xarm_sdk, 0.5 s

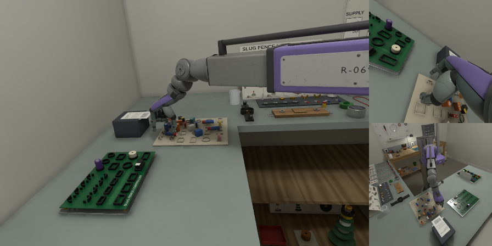R 749 -210 63, 0 1 -100, 100 -1 0, 33, tips 15 12 122, 15 84 123, 6 36 85, -8 29 75, -18 32 67. Base. Camera 380 432 376, 37 -85 -38, -93 -36 -10
arm.set_servo_cartesian([748.6, -210.0, 62.7, 179.7, -0.7, 89.7])
arm.set_gripper_position(298)
arm.move_thumb(15.0, 12.1, 122.0)
arm.move_index(15.3, 83.5, 123.0)
arm.move_middle(6.0, 35.8, 85.4)
arm.move_ring(-8.3, 29.4, 75.5)
arm.move_little(-18.1, 31.7, 66.5)
base.move(0.0, 0.0, 0.0)

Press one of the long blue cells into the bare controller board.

arm.set_servo_cartesian([749.6, -269.1, 56.8, 180.0, 0.2, 86.6])
arm.set_gripper_position(313)
arm.move_thumb(15.1, 11.2, 122.0)
arm.move_index(15.3, 84.2, 122.3)
arm.move_middle(6.1, 36.6, 86.7)
arm.move_ring(-8.3, 30.9, 78.1)
arm.move_little(-18.1, 32.2, 70.6)
base.move(0.1, 0.1, 0.0)
